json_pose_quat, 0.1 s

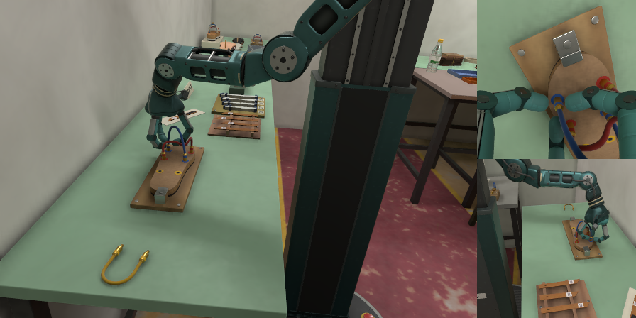R -74 -481 44, 6 6 -100, 78 62 8, 23, tips 0 -19 137, 17 10 136, -17 10 136. Base. Camera 757 -250 458, -89 -4 -46, -8 100 6
{"arm": {"position": [-0.074, -0.481, 0.044], "rotation": [0.013, 0.435, 0.900, 0.039], "gripper": 0.023, "thumb": [0.000, -0.019, 0.137], "index": [0.017, 0.010, 0.136], "middle": [-0.017, 0.010, 0.136]}, "base": [0.000, 0.000, 0.000]}

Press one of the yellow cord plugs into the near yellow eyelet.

{"arm": {"rotation": [0.012, 0.435, 0.899, 0.038], "thumb": [0.000, -0.019, 0.136], "index": [0.018, 0.011, 0.137], "middle": [-0.018, 0.010, 0.136]}}
